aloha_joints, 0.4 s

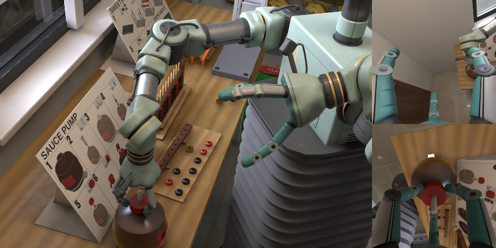R joints 93 -1 -104 69 -110 93 -66, 536 60 159, 0 0 -100, 29 -96 0, 50, tips 0 -33 147, 28 17 147, -29 16 147. L joints 105 69 -46 143 -132 104 -67, 414 255 556, 90 -25 -37, -29 -95 -7, 142, tips 0 82 147, 71 -41 147, -71 -41 147. Torso joints 399. Base. Camera 727 860 1079, -27 -73 -63, -95 30 6
[1.836, 1.210, -0.797, 2.500, -2.298, 1.814, -1.162, 1.00, 0.000, 0.082, 0.147, 0.071, -0.041, 0.147, -0.071, -0.041, 0.147, 1.621, -0.009, -1.823, 1.210, -1.914, 1.616, -1.148, 0.35, 0.000, -0.033, 0.147, 0.028, 0.017, 0.147, -0.029, 0.016, 0.147, 0.399, 0.000, 0.000, 0.000]

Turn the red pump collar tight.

[1.836, 1.210, -0.797, 2.501, -2.299, 1.815, -1.161, 1.00, 0.000, 0.082, 0.147, 0.071, -0.041, 0.147, -0.071, -0.041, 0.147, 1.606, -0.005, -1.797, 1.209, -1.947, 1.642, -0.742, 0.22, 0.000, -0.020, 0.143, 0.013, 0.007, 0.141, -0.013, 0.008, 0.141, 0.399, 0.000, 0.000, 0.000]
